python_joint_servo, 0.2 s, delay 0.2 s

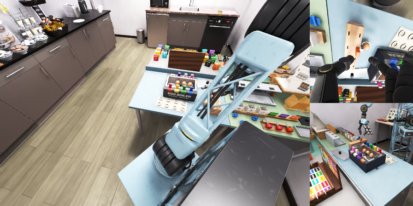R joints 98 26 13 110 10 40 -139, 150 -628 944, 22 -8 -97, 69 72 9, 41, tips 0 -33 176, 30 122 159, 0 31 178, -30 124 157. Torso joints 437. Camera -1 153 1583, 48 -41 -77, -65 -76 0
arm.servo_j([1.711, 0.448, 0.235, 1.922, 0.176, 0.693, -2.432])
arm.gripper.move(0.041)
arm.move_thumb(0.000, -0.033, 0.176)
arm.move_index(0.030, 0.122, 0.159)
arm.move_middle(0.000, 0.031, 0.178)
arm.move_ring(-0.030, 0.124, 0.157)
torso.move(0.437)

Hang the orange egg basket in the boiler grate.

arm.servo_j([1.745, 0.446, 0.243, 1.992, 0.268, 0.557, -2.397])
arm.move_index(0.030, 0.126, 0.156)
